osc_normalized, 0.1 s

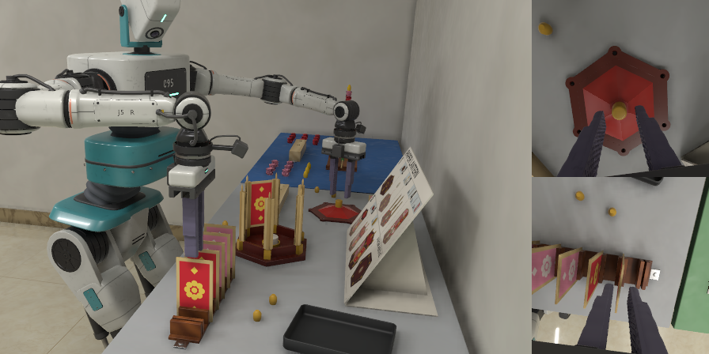R 443 -400 161, 0 0 -100, 19 -98 0, 20. L 563 331 72, 0 0 -100, 96 -27 0, 40. Base. Camera 869 -1168 559, -33 90 -28, 93 36 3

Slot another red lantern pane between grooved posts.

[0.000, 0.004, -0.063, 0.000, 0.000, 0.000, 0.69, 0.000, 0.000, 0.000, 0.000, 0.000, 0.000, 0.37, 0.000, 0.000, 0.000]
